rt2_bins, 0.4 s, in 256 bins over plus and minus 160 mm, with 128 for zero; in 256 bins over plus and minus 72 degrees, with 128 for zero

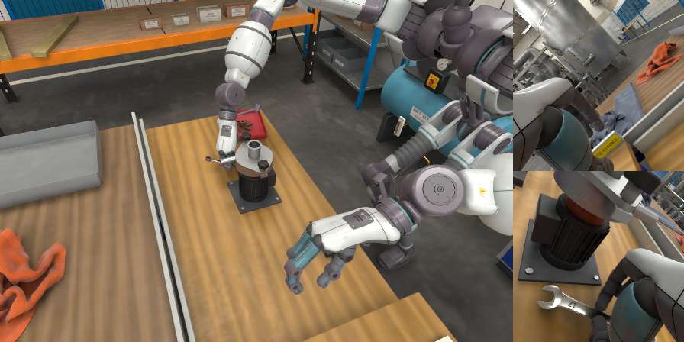R 831 -135 726, 1 -2 -100, 53 85 -1, 2, tips 24 39 135, 28 66 135, 9 56 79. L 865 481 986, 43 15 -89, -90 12 -41, 43, tips 21 -26 153, 30 -90 155, 6 -90 154. Base. Camera 1071 723 1528, -27 -68 -68, -93 36 2

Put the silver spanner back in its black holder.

0 113 117 134 128 128 144 255 128 128 128 128 128 128 128 128 128 128 128 128 128 128 128 163 128 128 128 128 128 128 128 128 128 128 128 128
